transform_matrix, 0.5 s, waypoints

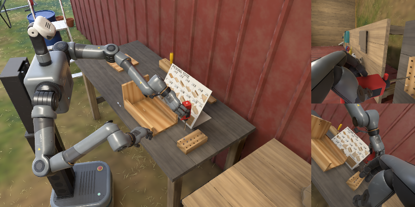R 497 -348 1088, 22 22 -95, 66 68 31, 43, tips 17 17 123, 26 76 125, 6 76 125, -15 77 121. L 750 -161 1084, 70 9 -70, -11 99 2, 32, tips 17 -23 123, 25 -69 124, 6 -73 125, -15 -72 121. Base. Camera 469 -1178 2048, 9 75 -66, 99 -14 -1
right matrix: -0.717 0.660 0.225 0.497 0.697 0.683 0.219 -0.348 -0.009 0.313 -0.950 1.088; gripper: 0.043; thumb: 0.017 0.017 0.123; index: 0.026 0.076 0.125; middle: 0.006 0.076 0.125; ring: -0.015 0.077 0.121
left matrix: -0.701 -0.108 0.705 0.750 -0.063 0.994 0.089 -0.161 -0.710 0.018 -0.704 1.084; gripper: 0.032; thumb: 0.017 -0.023 0.123; index: 0.025 -0.069 0.124; middle: 0.006 -0.073 0.125; ring: -0.015 -0.072 0.121
base: 0.000 0.000 0.000

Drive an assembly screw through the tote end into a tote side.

right matrix: -0.717 0.660 0.225 0.497 0.697 0.683 0.219 -0.348 -0.009 0.314 -0.949 1.088; middle: 0.006 0.077 0.124; ring: -0.015 0.076 0.121
left matrix: -0.699 -0.107 0.707 0.748 -0.063 0.994 0.088 -0.158 -0.712 0.017 -0.702 1.024; gripper: 0.017; thumb: 0.023 -0.073 0.097; index: 0.023 -0.043 0.113; middle: 0.006 -0.052 0.115; ring: -0.017 -0.064 0.120
